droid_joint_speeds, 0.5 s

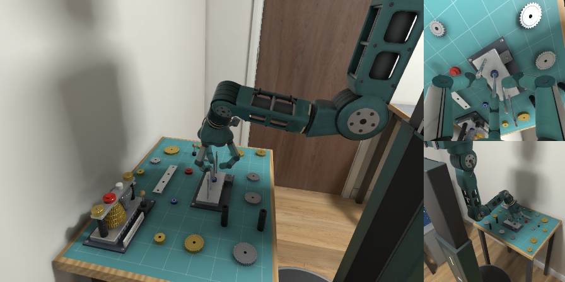R joints 2 -5 103 -34 -77 -120, 385 -72 68, 0 0 -100, -50 87 -1, 29, tips 0 -23 136, 20 11 136, -19 11 136. Torso joints 804. Base. Camera 287 497 461, 16 -87 -47, -98 -20 3

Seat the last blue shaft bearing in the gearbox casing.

[-0.14, 0.10, 0.17, 0.19, -0.02, -0.48, 0.80, 0.000, 0.000, 0.000, 0.000, 0.000, 0.000, 0.000, 0.000, 0.000, 0.000, 0.000, 0.000, 0.000]
